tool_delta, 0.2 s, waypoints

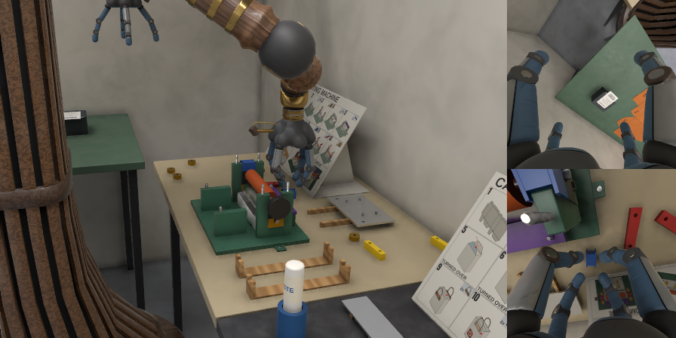R 117 545 1377, 0 100 0, 63 0 78, 46, tips 0 -33 179, 33 0 179, 0 33 179, -33 0 179. L -468 222 1949, 0 100 0, 31 0 -95, 195, tips 0 110 179, 110 0 179, 0 -110 179, -110 0 179. Base. Camera 605, 1 35 94, 100 -2 0

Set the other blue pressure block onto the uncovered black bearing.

R500500524500500500487t500509500i492500500m500492500r508500500 L500499500500500500500 B500500500
